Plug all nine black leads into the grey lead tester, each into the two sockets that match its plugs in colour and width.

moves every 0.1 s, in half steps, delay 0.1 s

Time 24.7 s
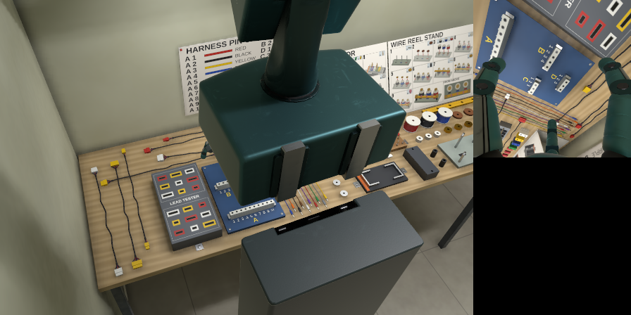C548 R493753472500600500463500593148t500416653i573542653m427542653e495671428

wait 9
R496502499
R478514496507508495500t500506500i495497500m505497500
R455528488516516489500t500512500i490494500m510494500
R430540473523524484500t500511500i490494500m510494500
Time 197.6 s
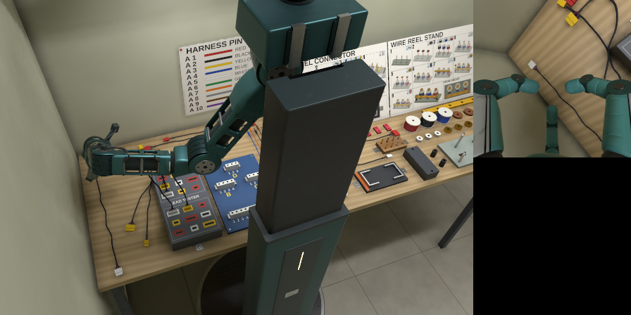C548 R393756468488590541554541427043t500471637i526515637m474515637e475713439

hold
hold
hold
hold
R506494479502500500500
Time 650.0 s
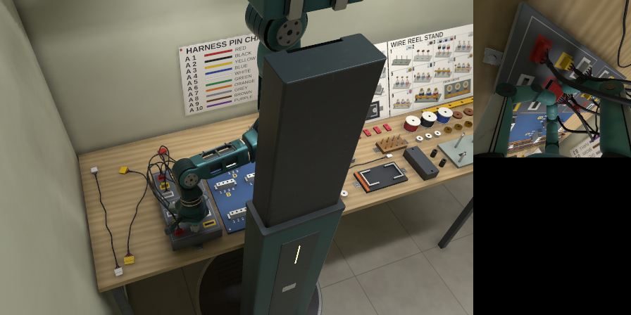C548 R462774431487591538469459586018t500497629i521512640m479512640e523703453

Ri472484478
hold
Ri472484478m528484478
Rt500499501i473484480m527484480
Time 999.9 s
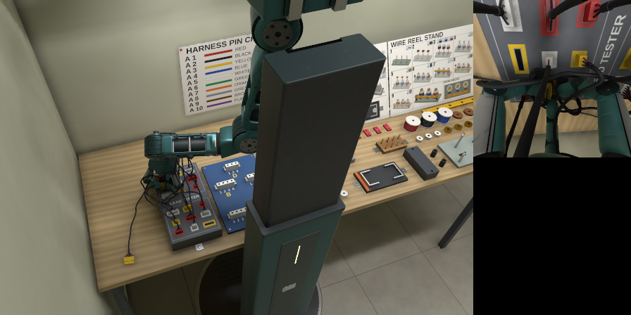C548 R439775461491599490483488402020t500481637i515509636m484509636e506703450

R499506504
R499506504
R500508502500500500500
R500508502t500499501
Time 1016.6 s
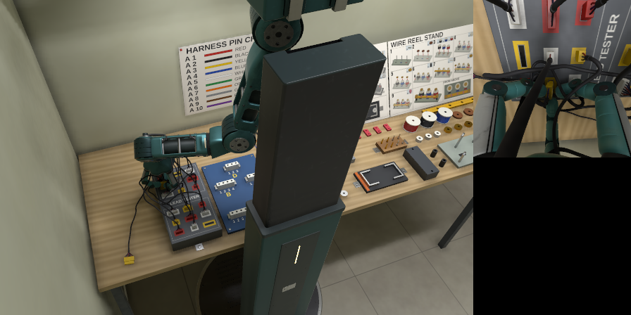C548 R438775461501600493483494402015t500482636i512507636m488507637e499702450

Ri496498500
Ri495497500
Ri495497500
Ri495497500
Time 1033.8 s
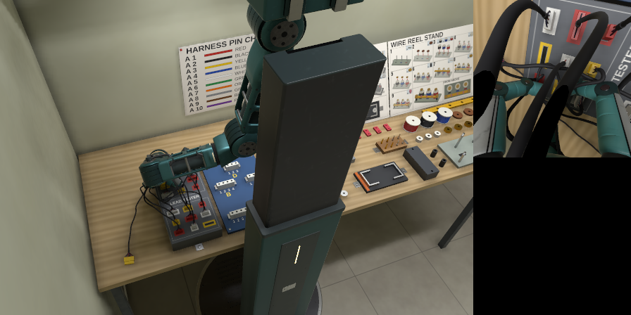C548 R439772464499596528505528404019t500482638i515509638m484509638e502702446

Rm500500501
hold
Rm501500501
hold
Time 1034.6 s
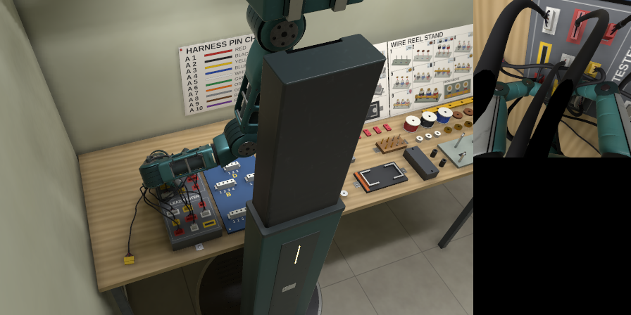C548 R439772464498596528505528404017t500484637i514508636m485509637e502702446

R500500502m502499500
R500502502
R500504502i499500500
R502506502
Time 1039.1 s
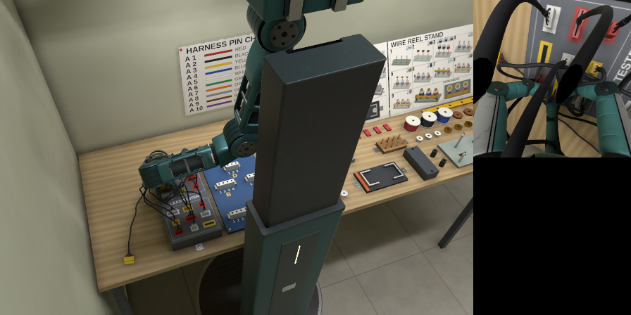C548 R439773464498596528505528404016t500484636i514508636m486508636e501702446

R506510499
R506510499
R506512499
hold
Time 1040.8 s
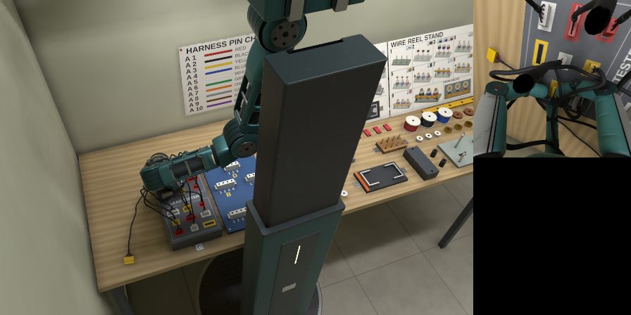C548 R439775463497596528505528404014t500484636i513508636m487508635e501702446

Rm498501505
R509524506
Rt500500501
Ri504502505m497502506
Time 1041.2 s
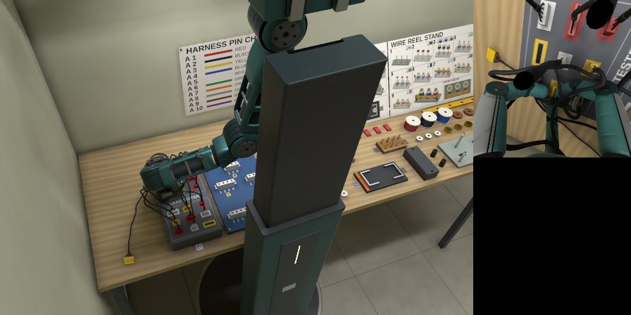C548 R439775463497596528505528404014t500484636i513508635m487507635e501702446

hold
Rm496502507
R509518506
R509512506
R507508507i505503505m495503507
R507504507
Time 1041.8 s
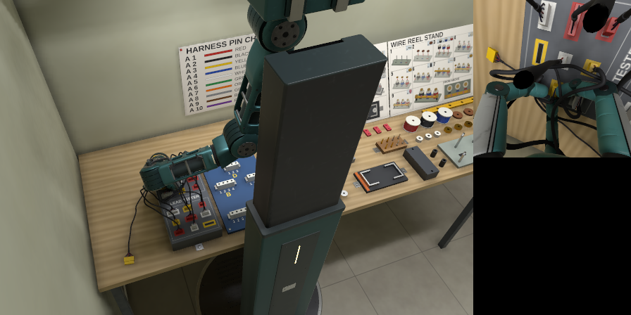C548 R439775463497596528505528404014t500484637i513508636m487507636e501702446

R507500507
R505498507m495503505
R503498507i502501501
R501498504t500500499i500500499m497502502
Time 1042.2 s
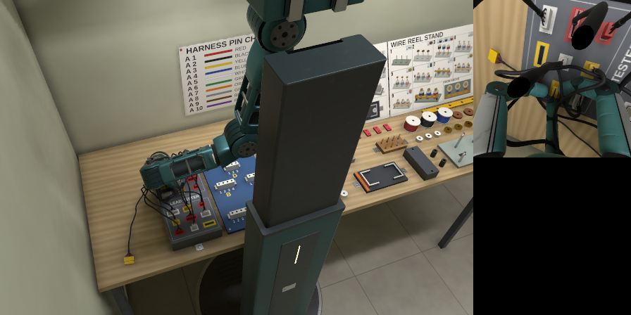C548 R440773463498596528505528404019t500484637i517510640m485509639e502703446

Ri499499498m498501501
hold
Ri498499498m500500499
Ri498499498
Rm501499499
R500498500496504501500i499499498m501499498
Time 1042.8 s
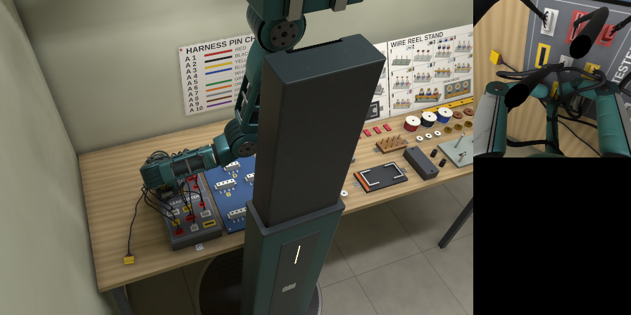C548 R440773464499596528505528404018t500484636i515509637m483510639e502702446

R502498500491508502500m502499498
R502496500483512503500m502499498
R500492498475518504500
R498490498471522503500m501499499
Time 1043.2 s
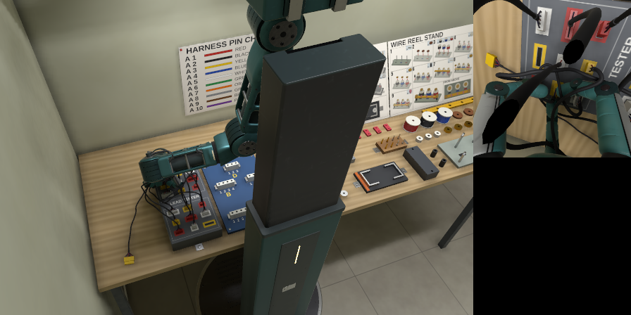C548 R440773463499598520497519402016t500484636i514508636m485509637e503703447

R498490498471520501500
R498490498478514500500
R498490498488510498500i499500500
R498492498494506497500
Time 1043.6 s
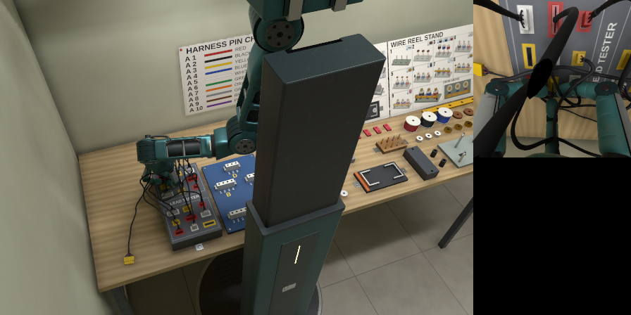C548 R440771462499600502484501401016t500484636i514508636m486508637e502703449

hold
hold
R500496502t500499500i501501501m499501500
R500492502t500493500i507504501m494503500
R500490500t500486500i513508500m489506500
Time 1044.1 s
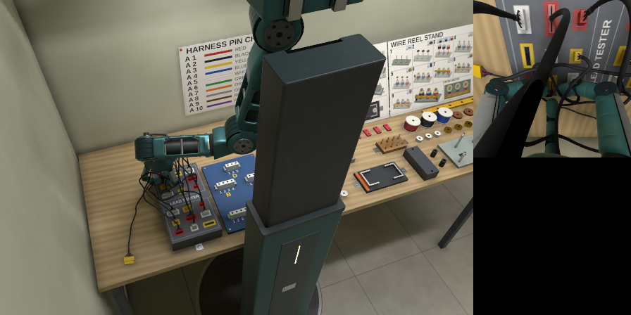C548 R439770462500600500482500402016t500483636i514508636m486508637e501702449

R500492500t500485501i518510500m487508501
R500492500i516509500
R502492500t500496501
R502492502i504502500
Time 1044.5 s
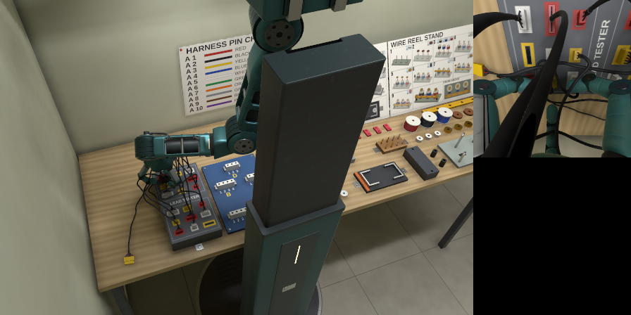C548 R439769462499600500482500402049t500468637i531518637m473515637e502703449

R500494502i499499500
Ri495497501
hold
Ri496498500
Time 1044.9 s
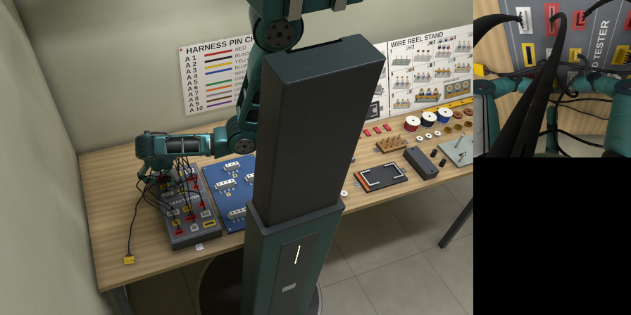C548 R439768462499600500482500402053t500467638i533519637m471517637e502703449

Ri498499500
hold
hold
hold
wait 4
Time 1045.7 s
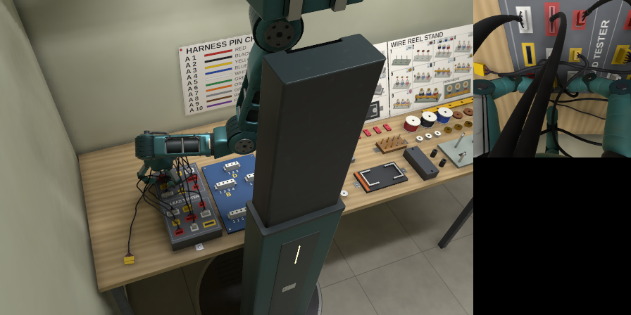C548 R439768462499600500482500402050t500467638i529516638m471517637e502703449

hold
Ri499499500
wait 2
Rt500499501i501501502m498501502
R498496498t500496507i507504511m493504510
R495496495t500492512i507504512m492505513
R493496493t500493510i507504509
R492498490
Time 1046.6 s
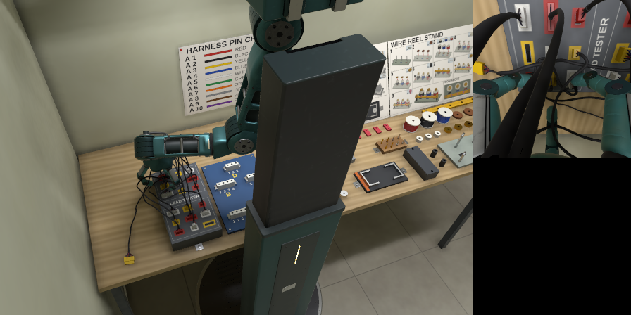C548 R439768461499600500482500402066t500460648i536521649m463521649e502702449

R492498490
R494498491
R493498493
R493498493t500499500
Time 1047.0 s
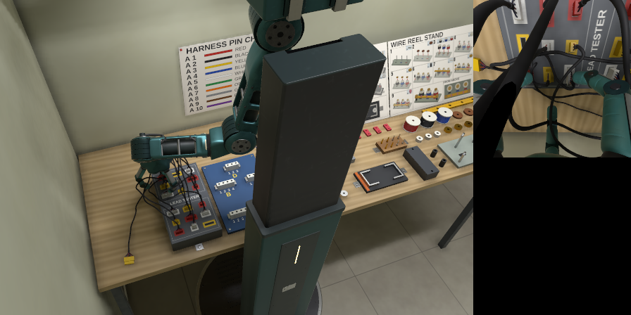C548 R437768459499600500482500402070t500458651i538522651m463522651e499702448

R491500492t500499501
R491500492i499500500
R491498492
R491498492
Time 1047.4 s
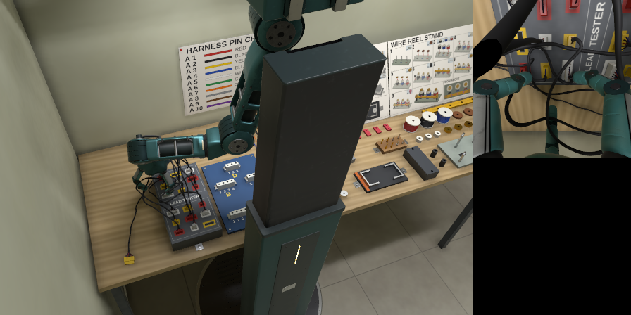C548 R435768458500600500482500402071t500456651i538522651m463522651e497701448

R489500492
R489500492
R491500492
R491500494t500501499
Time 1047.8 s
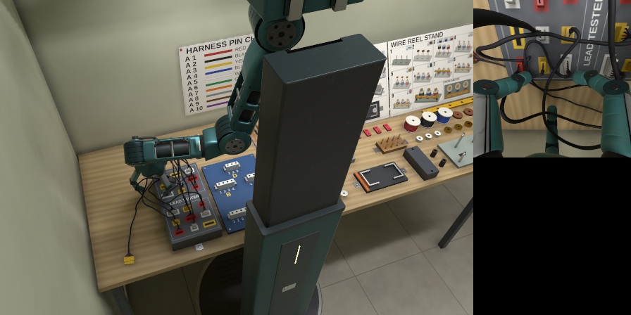C548 R433768456500600500482500402071t500456652i538522651m463522651e495701447

R489500494
R489498494
R491498494
R491500494
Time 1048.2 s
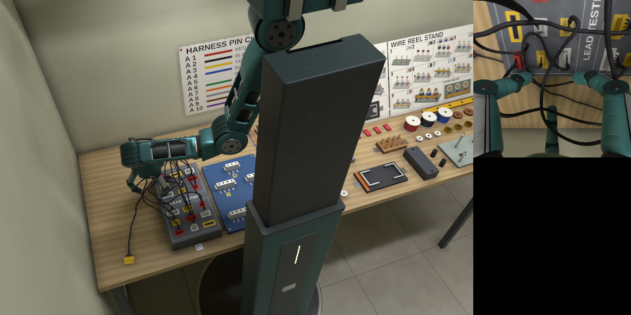C548 R431768455500600500482500402070t500457651i538522651m463522651e493700447

R489500494
R489498496
hold
hold
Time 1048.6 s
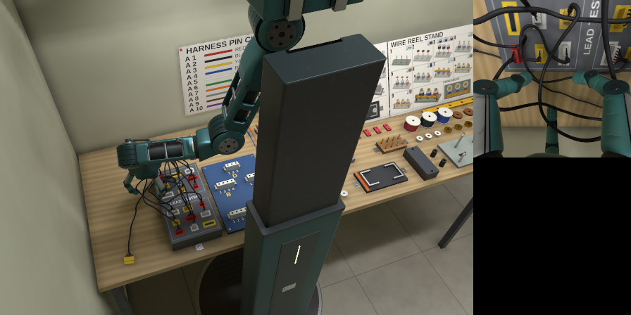C548 R429768454499600500482500402070t500457651i538522651m463522651e491700446

hold
R500496500t500494502i504503502m495503502
R498492500500500500500t500489502i509505502m490506502
R496488499t500486501i512507501m488507501
R496488499
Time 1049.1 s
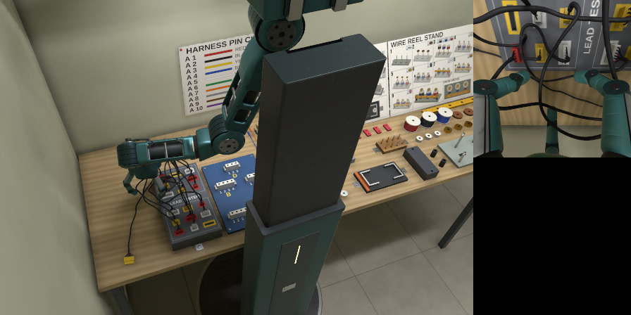C548 R429767454498600500482499402081t500451652i542524653m458524653e491700446

R494486501500500498500
R494484501500500498500
R500502498500500498500
hold
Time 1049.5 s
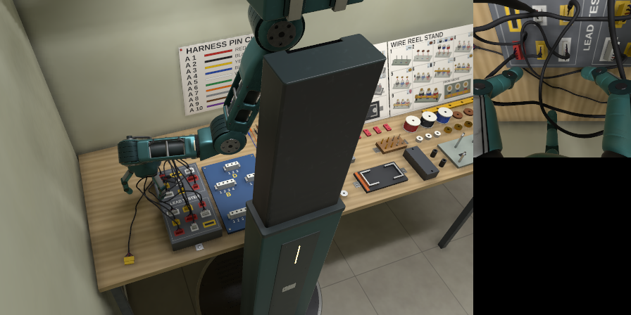C548 R428766454496600499481498402099t500442652i550529653m450529653e492700446

hold
hold
hold
hold
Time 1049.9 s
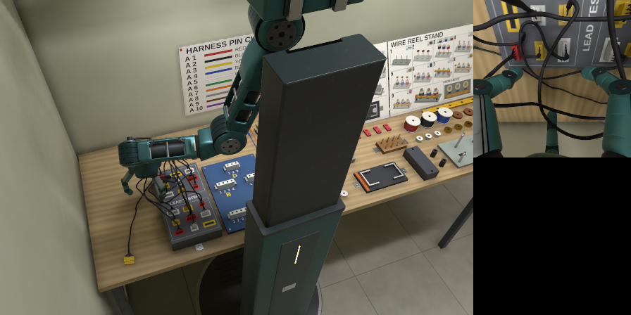C548 R428767453496600499481498402100t500442652i550529653m450529653e492700446

R500498500501498496500
R498494502
R496488501
R495486503
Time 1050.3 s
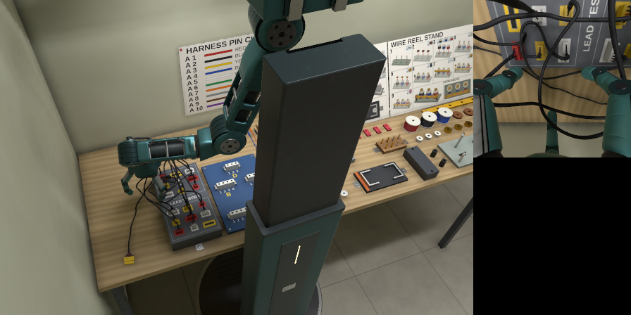C548 R428766453497600499482498402100t500442652i550529653m450529653e492700446

R495484503
R493482503501498496500
R500500500500500500500
R502504498501500494500
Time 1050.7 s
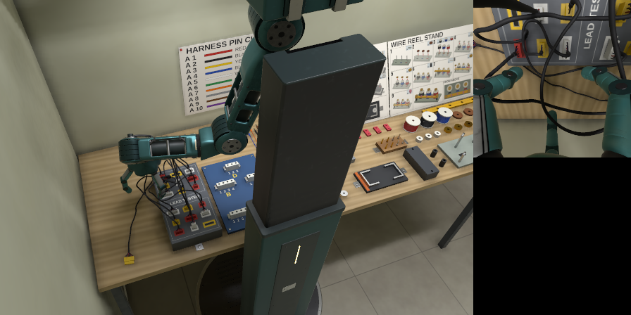C548 R428765454494600498482497402100t500442652i550529653m450529653e493700447

hold
hold
hold
hold
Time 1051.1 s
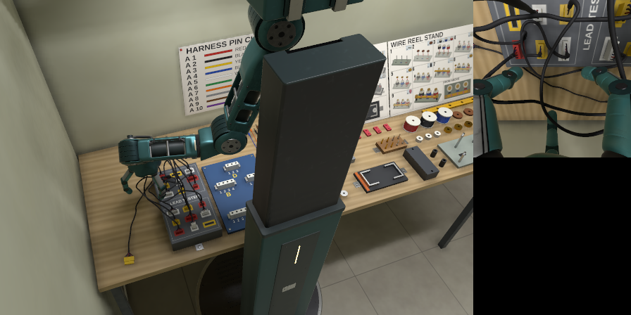C548 R428766453496600498482498402100t500442652i550529653m450529653e492700447

hold
hold
hold
R498498500
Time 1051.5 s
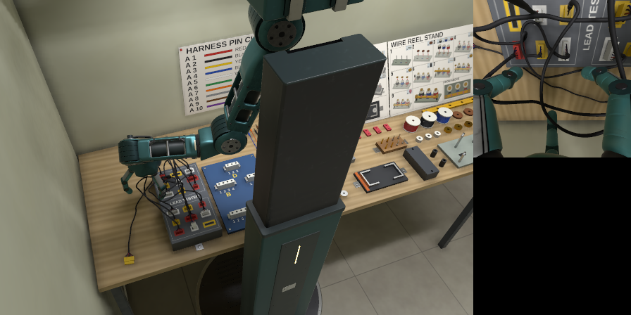C548 R428766454496600498482498402100t500442652i550529653m450529653e492700447

hold
R497502495
R496508489500498498500
R491512482500498502500
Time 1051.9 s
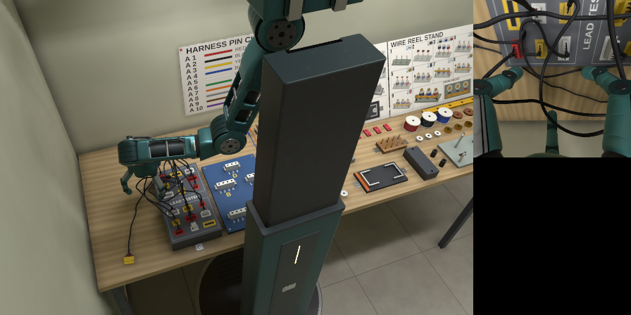C548 R428766453496600498482498402100t500442652i550529653m450529653e492700446

R488516477499498506500
R486518475497500508500
R487520473497500508500
R488522477497500508500
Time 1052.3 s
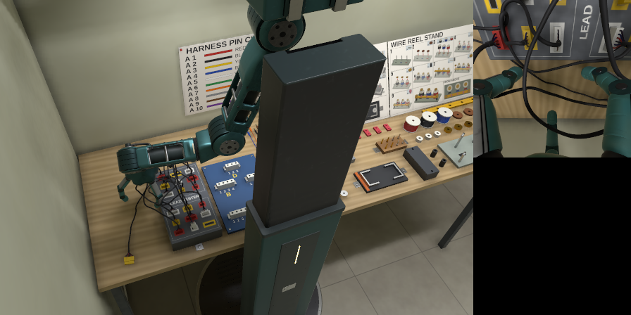C548 R425770448491600497483495402100t500442652i550529653m450529653e491700445

R493522480497500508500
R497522485497500508500
R499524492497500506500
R501518496499500504500
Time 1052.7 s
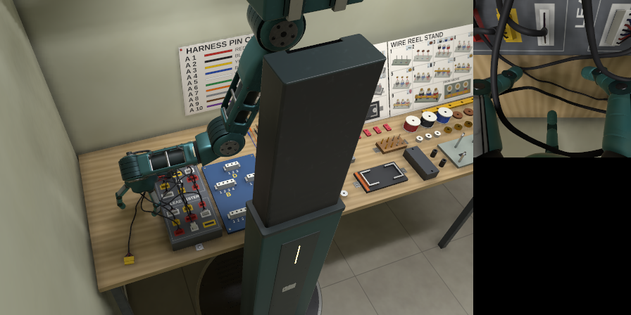C548 R423775444486599495483492402100t500441652i550529653m450529653e490699444

R500508500
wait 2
R500500500
hold
R496500499500500498500
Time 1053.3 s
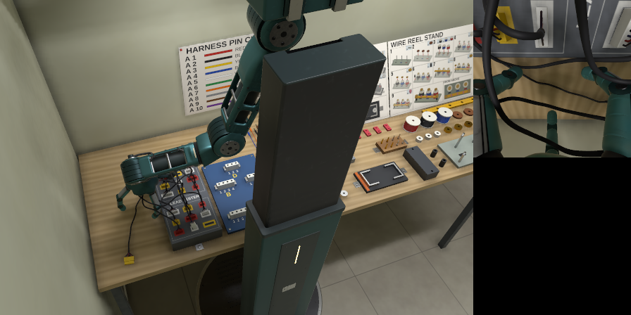C548 R423777444484599495483492402100t500441652i550529653m450529653e491699444

R487504496501500492500
R479506492504500489500
R479508492507500483500
R481508492508500479500
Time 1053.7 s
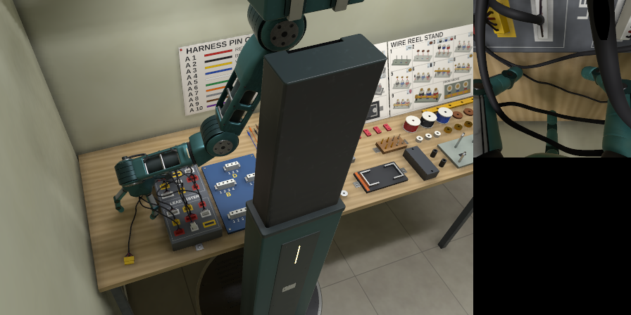C548 R421777443489599496483494402100t500441652i550529653m450529653e484697442

R485506493508500479500
R489502496508500481500
R494500499504500489500
R498498500
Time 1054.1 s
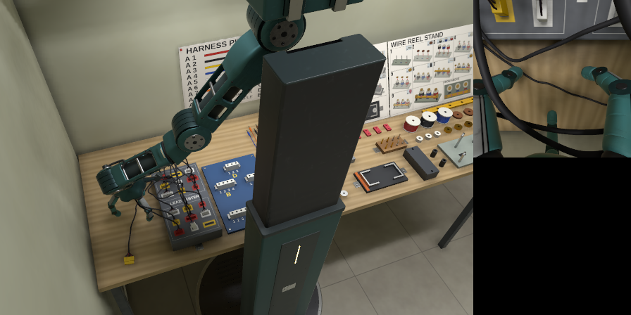C548 R418779442504600502482503402100t500441652i550529653m450529653e466686437

Rt500501501
hold
hold
hold
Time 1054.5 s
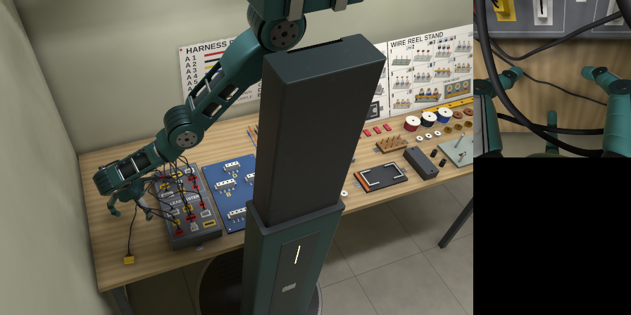C548 R418779442505600502482503402100t500442653i551529653m450529653e464684436

hold
R498492502497500504500i500500499
R499482504496498509500t500500499
R503478505496498513500
